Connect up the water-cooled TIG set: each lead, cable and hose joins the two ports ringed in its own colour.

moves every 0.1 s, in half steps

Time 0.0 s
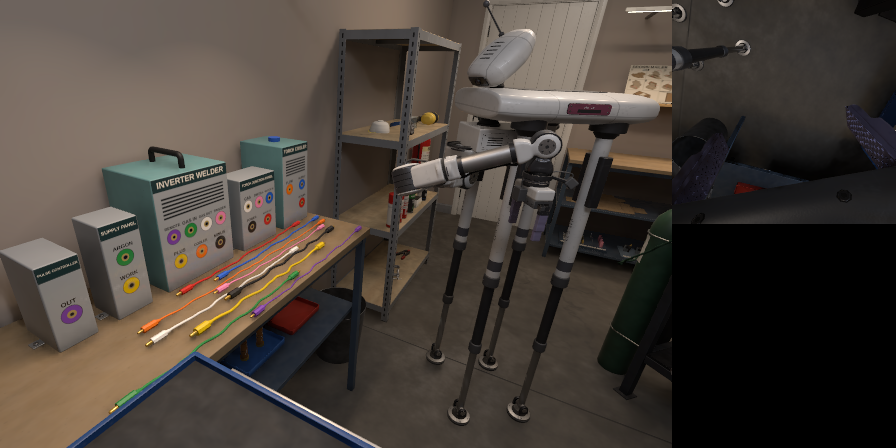C523 R629595473500600500502500400110e557572512

hold
B501501500
B503504501
B506508502
B510513503
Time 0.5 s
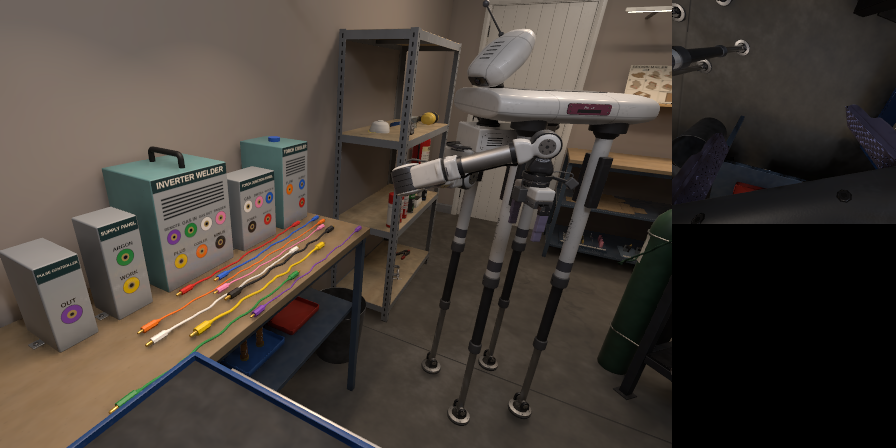C523 R628595471500600500502500400110e556572510

B514517504
B517521505
B519525505
B521528506
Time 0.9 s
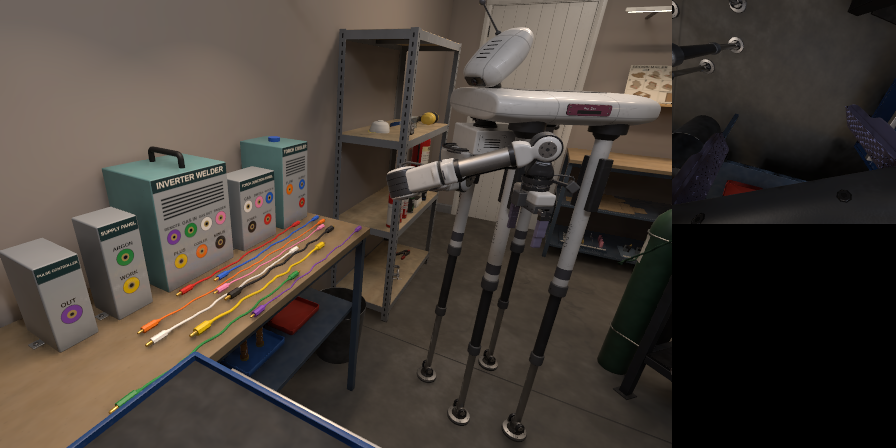C523 R623595462500600500503500400110e550572500

B524531507
B526534508
B529537508
B530539509
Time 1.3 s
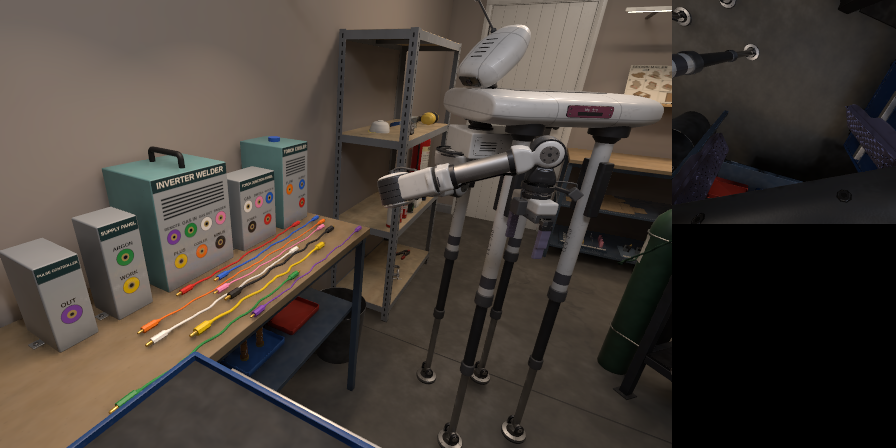C523 R615595446500600500506500400110e541572482

B532541509
B533543509
B534544510
B534544510
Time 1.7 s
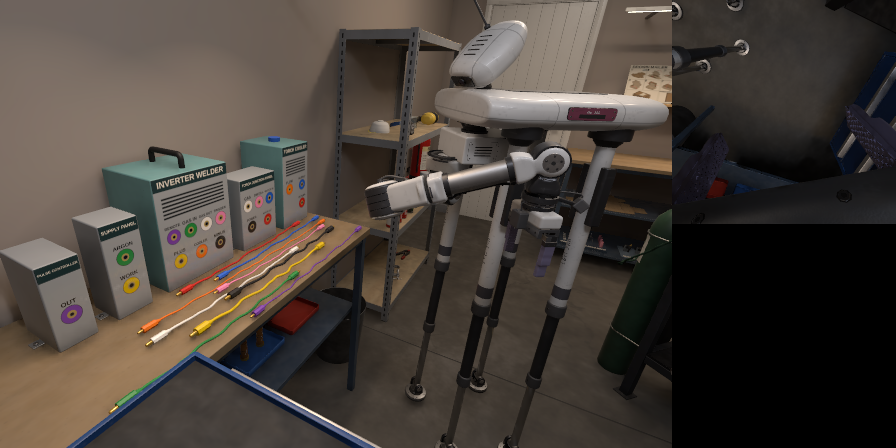C523 R605595425500600500508500400110e530572460

B534545510
B535545510
B535545510
B534544510
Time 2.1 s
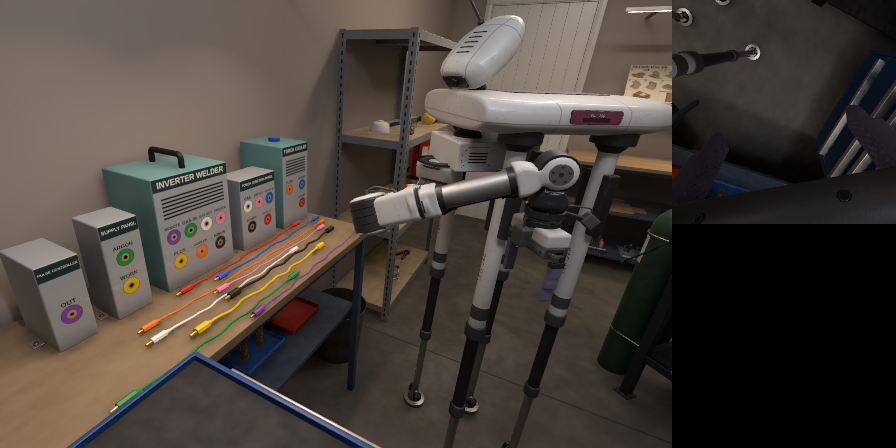C523 R596595406500600500511500401110e520572436

B532542510
B531540509
B530539509
B528537508
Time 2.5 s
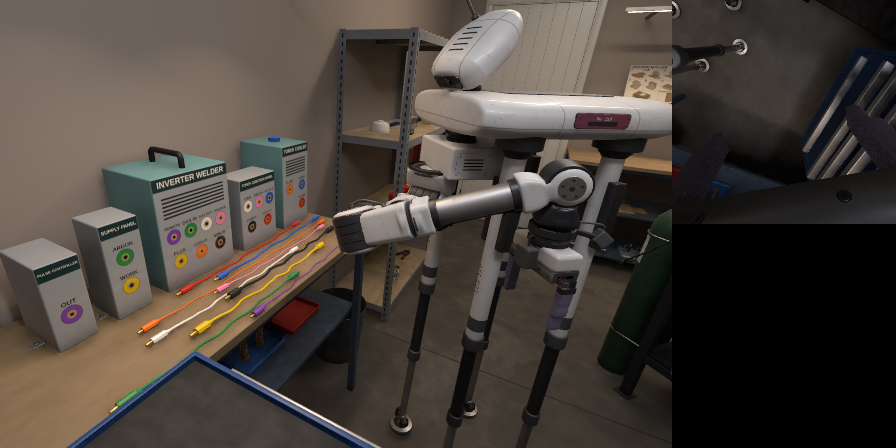C523 R587595383500600500514500401110e510572413

B526534508
B524530507
B521527506
B518523505
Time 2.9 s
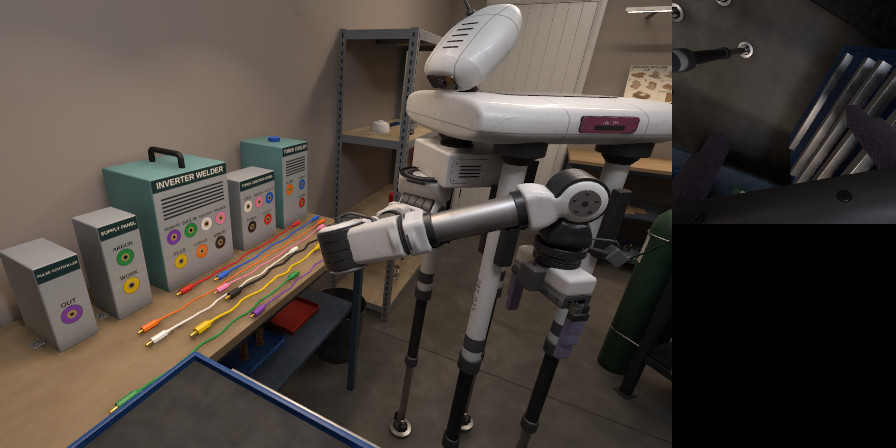C523 R581595369500600500516500401110e504572396

B515520504
B513516504
B510512503
B506508502
